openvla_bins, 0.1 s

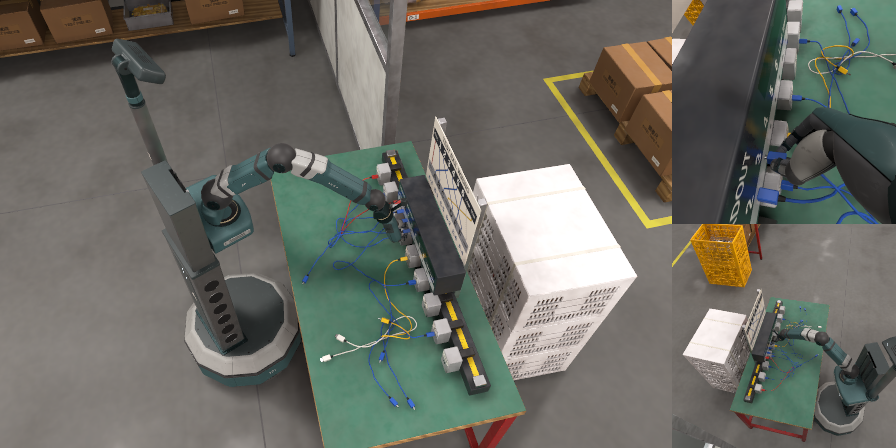R 262 26 2129, 55 -2 84, 2 100 2, 0, tips 14 37 123, 16 58 125, 6 45 63. Base. Camera 1874, -2 -60 -80

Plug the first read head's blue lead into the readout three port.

129 127 128 128 127 127 0 128 128 128 128 128 128 128 128 128 128 128 128
